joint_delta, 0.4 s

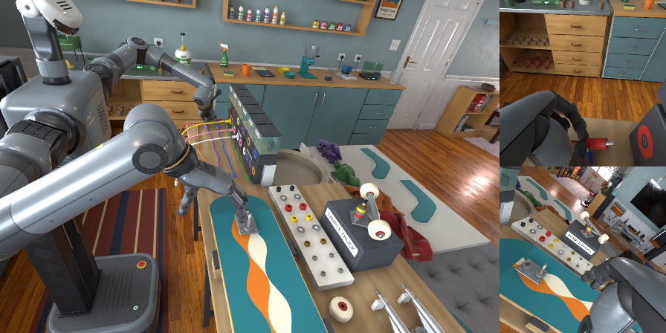R joints -22 85 49 106 -91 82 -173, 444 -421 1175, 0 0 -100, 100 0 0, 96, tips 17 -13 122, 29 106 123, 6 107 125, -18 107 121. L joints 78 91 -93 99 -116 73 -17, 553 462 954, 57 3 -82, 42 -87 26, 0, tips 15 -37 108, 24 -52 109, 6 -44 66, -13 -42 58. Torso joints 664. Base. Camera 393 -826 1570, 24 79 -56, 97 -21 12

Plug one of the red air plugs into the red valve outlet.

R500499502501500501500500t500500500 L501456514423527506481501t503495498i500505497m500499499r500500500 B500500500
